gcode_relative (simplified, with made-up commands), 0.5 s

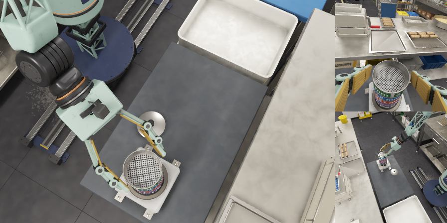R 753 -566 248, 74 -21 -64, -28 -96 0, 115. Camera 869 -639 983, -16 30 -94, 87 49 0

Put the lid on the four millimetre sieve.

G91 G1 X-71.1 Y40.9 Z-7.7 A0.0 B0.0 C-0.9 S114.7
